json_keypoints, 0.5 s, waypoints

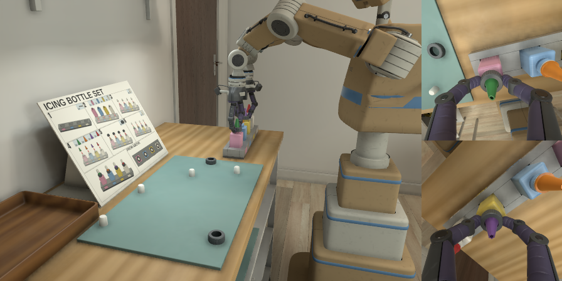R 472 -75 107, -1 0 -100, 65 76 0, 28, tips 0 -23 145, 0 22 146. L 468 101 106, 0 0 -100, -18 -98 0, 28, tips 0 22 146, 0 -22 146. Base. Camera 229 1233 425, 27 -91 -30, -96 -28 0
{"right": {"points": [472.7, -74.5, 227.1, 456.5, -92.6, 107.2, 487.4, -56.5, 107.0], "thumb": [0.0, -22.6, 145.4], "index": [0.0, 21.6, 145.5]}, "left": {"points": [468.9, 101.2, 225.8, 464.2, 77.7, 105.8, 472.7, 124.4, 105.7], "thumb": [0.0, 22.0, 145.6], "index": [0.0, -22.1, 145.9]}, "base": [0.0, 0.0, 0.000]}

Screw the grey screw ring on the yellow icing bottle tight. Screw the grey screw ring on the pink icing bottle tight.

{"right": {"points": [473.3, -75.1, 227.5, 460.7, -86.6, 107.6, 484.3, -63.9, 107.4], "thumb": [0.0, -3.9, 138.5], "index": [0.0, -5.2, 134.6]}, "left": {"points": [469.0, 100.7, 226.5, 464.5, 84.6, 106.5, 472.5, 116.6, 106.4], "thumb": [0.0, 2.8, 138.5], "index": [0.0, 5.2, 134.7]}}
